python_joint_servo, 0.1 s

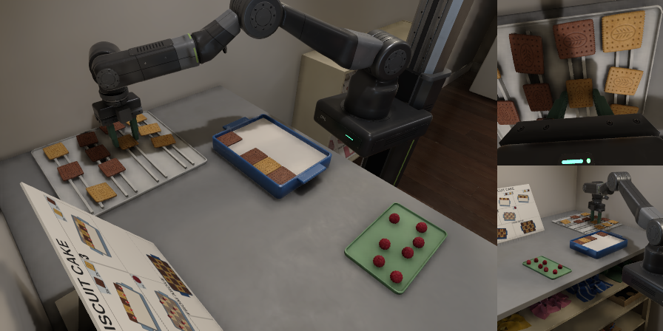R joints 9 77 22 0 80 69, 797 -187 876, 0 0 -100, -98 -20 0, 47. Torso joints 487. Base. Camera 885 628 1419, -40 -66 -64, -87 49 4
arm.servo_j([0.163, 1.349, 0.391, -0.001, 1.400, 1.208])
arm.gripper.move(0.047)
torso.move(0.487)
base.move(0.000, 0.000, 0.000)

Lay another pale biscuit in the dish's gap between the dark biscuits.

arm.servo_j([0.157, 1.301, 0.445, -0.001, 1.394, 1.179])
arm.gripper.move(0.045)
